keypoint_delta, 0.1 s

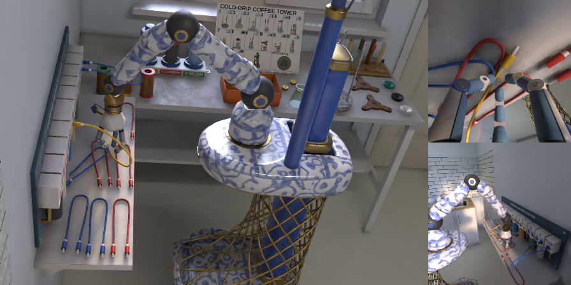R -181 1230 1568, 2 100 -4, 91 0 41, 22, tips 0 -18 146, 17 10 147, -17 10 147. Base. Camera 1253, 9 59 80, 99 -14 0

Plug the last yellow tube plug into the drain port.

R500508500509501504491500496t500504499i494496497m507497497 B500500500
